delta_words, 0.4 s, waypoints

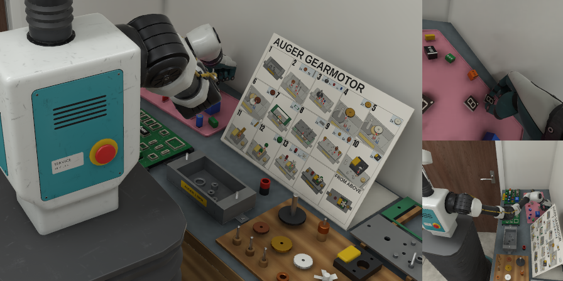R 70 1016 1680, 0 100 0, 46 0 89, 8, tips 15 30 124, 16 62 125, 7 44 70, -10 40 63, -22 40 56. Base. Camera 1039, 4 58 81, 100 -6 0

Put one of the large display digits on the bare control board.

R left 9 up 26 near 5 cw 3 close 8t501504499i500496499m500500500r500500500l500500500 B500500500
